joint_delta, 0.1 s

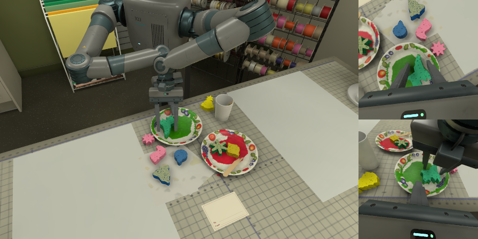R joints 82 -9 -95 125 -147 95 92, 429 245 939, 58 46 -67, 62 -78 0, 0. L joints -53 141 44 135 -107 65 118, 527 254 942, 36 15 -92, 40 -92 0, 58. Torso joints 656. Camera 1156 544 1710, -65 -24 -72, -36 93 1

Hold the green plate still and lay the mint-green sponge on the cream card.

R499500499499501499499500 L500499500500501500499500
